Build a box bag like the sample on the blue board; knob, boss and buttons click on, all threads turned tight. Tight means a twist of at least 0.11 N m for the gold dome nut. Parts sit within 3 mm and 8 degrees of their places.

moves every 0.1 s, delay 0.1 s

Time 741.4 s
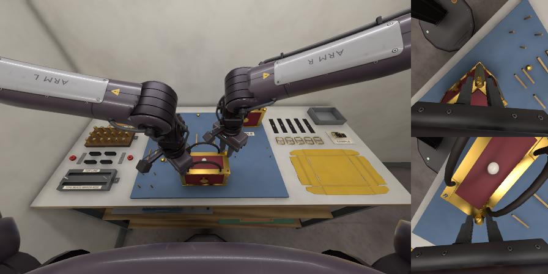C549 R518613327500600500429500571023e574503292 L477613308500600500430500571024e409518295 E500550

L501499500500500500500
R501499499500500500486 L501499500500500500486
hold
R500499498501504500500 L500499499500504500500
R500500498501524500500 L500499499500523500500
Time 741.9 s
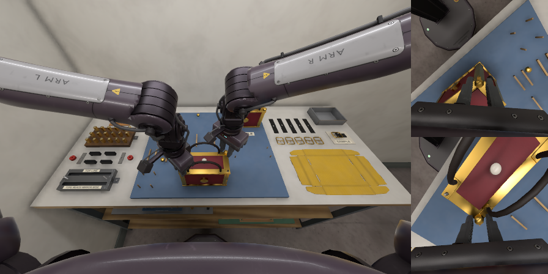C550 R518613327500600500430500571023e574503291 L477613308500600500430500571018e409518295 E500550

R500500499500544500500 L500500499500544501500
R500500499499552500500 L500500499500553501500e505491498
R500500499500554501500 L500500499500554500500
R500500499500555500500 L500500499500554500500
R500501499500554500500e504511506 L500500499500554500500e504491497
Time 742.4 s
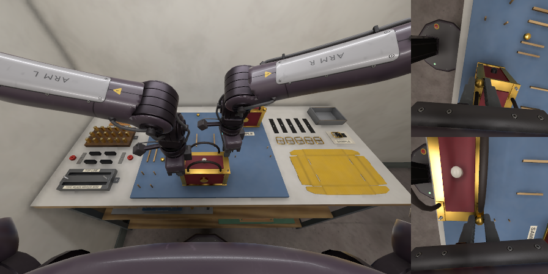C549 R518612327500600500498500600016e578509294 L477612308500600500498500600017e410515294 E500550

R500500499500554500500 L500500499500554499500
R500500499500555500500 L500500499500555499500
R500500499500555500500 L500500500501555500500e505490497
R500500499500554500500 L500500500501554500500
R500500499500554500500 L500500500501554500500
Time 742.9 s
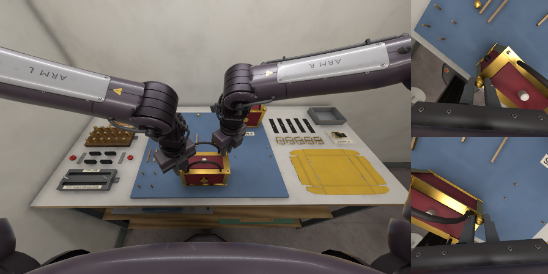C549 R518613327500600500591500542016e581517298 L477613308500600500591500543017e413509292 E500550

R500500499500555500500e503510503 L500500500501555500500e506491496
R500500499500555501500 L500500499500555500500
R500500499500555500500e500501501 L501500499500556500500e507490496
R500500499500555500500e497499501 L500500499500555500500
R499501499501555500500e498500501 L500500497501556500500
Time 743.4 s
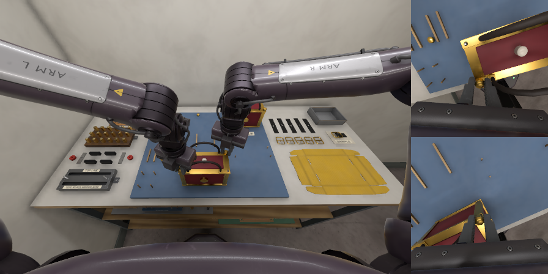C550 R519613327500600500582500443017e583519298 L477613309501600499583499444017e415504289 E500550

R499500499500555500500e498500501 L499500497501556501500
R499500499500555500500 L500499498500556500500
R499500499500555500500e499499500 L501499498500556500500
R500500499500551500500e498496499 L501499498499551500500
R500499499501532500500 L501499498499532500500
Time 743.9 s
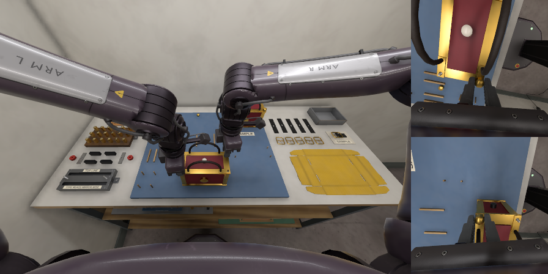C550 R518613327500600500493500400018e582519298 L477613309500600500493500400017e420499286 E500550

hold
R500499499500502500500
hold
R500499499500502500500 L500499498500503500500
R500499499500514500500 L500499498500515500500e497505504
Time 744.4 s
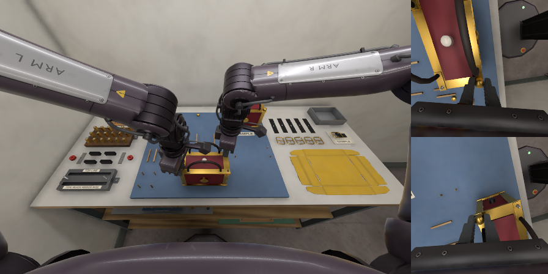C550 R518613327500600500474500404017e583519298 L477613309500600500474500403017e420498286 E500550

R500499499500525500500e499501501 L500499498500526500500
R500499499500519500500 L500500498500519500500
hold
hold
R500499499500516500500 L500500498500515500500
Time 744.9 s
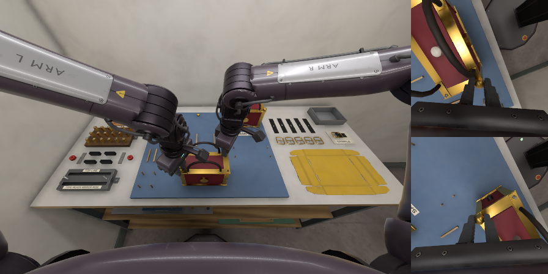C550 R518613327500600500451500413016e582520298 L477613309500600500450500413017e420499286 E500550

R500499499500528500500e498500501 L500500498500527499500
R500499499500520500500 L500499498500519500500
L500499499500507500500
hold
hold
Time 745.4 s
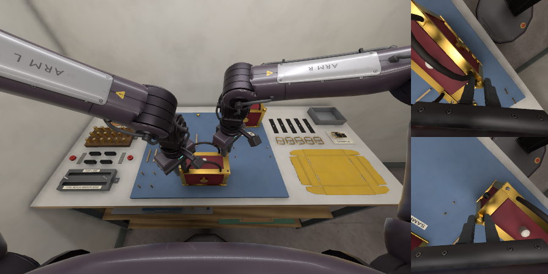C550 R518613327500600500429500429017e582520298 L477613308500600500430500429017e420498285 E500550

R500499499501500500510 L500499499500500500510
R500499499501500500507 L500499499500500500507
hold
hold
hold
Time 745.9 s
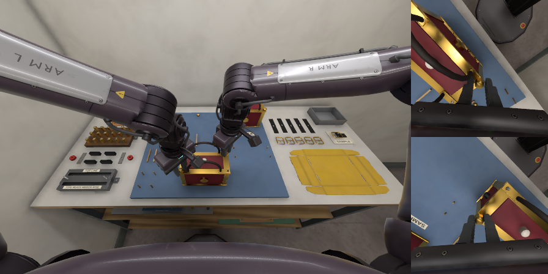C550 R518613327500600500430500429017e583520298 L477613308500600500430500429024e420498285 E500550

hold
R500500498
hold
hold
hold
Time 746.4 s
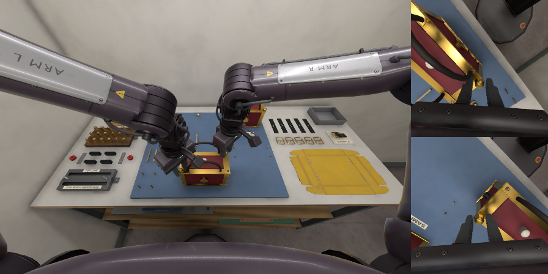C550 R518613327500600500429500429024e583520298 L477613309500600500430500429024e420498286 E500550

R500494499 L500496498
R500487499e499491496 L500491498
R500476501e496480491 L500483498
R500468505e494476489 L499476496
R500462514e491477490 L499473487
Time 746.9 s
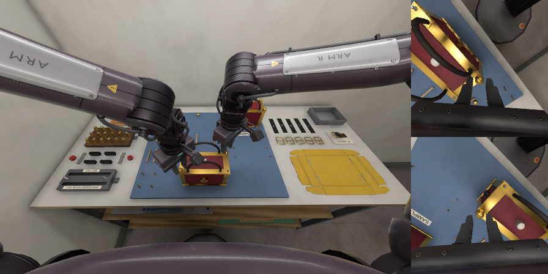C550 R518605328500600501430500429024e582515296 L477607308500600500429500429024e419496283 E500550

R500460521e485475489 L500475478e486496486
R500468519e485480491 L500480477e484503493
R499479513e489490496 L499486482e489503495
R500490506e494496499 L500493490
L501498496
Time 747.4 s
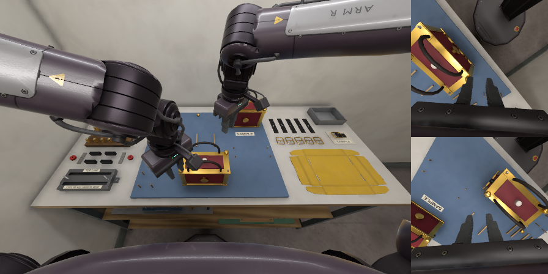C549 R518589337500600500429500429024e577504291 L477596299500600500429500429024e412494276 E500550

R501500499
hold
B500500501
B500500510
B500500525
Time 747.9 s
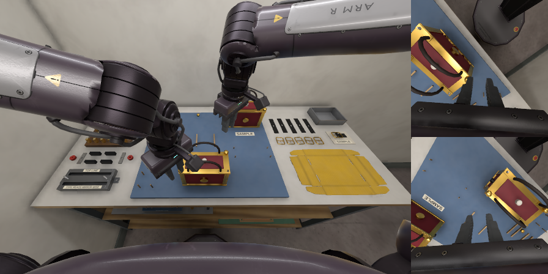C549 R518589337500600500429500429024e576504291 L477596299500600500430500429024e411494276 E500550

B500501542
B500501554
B500501561
B499501562
B499501558
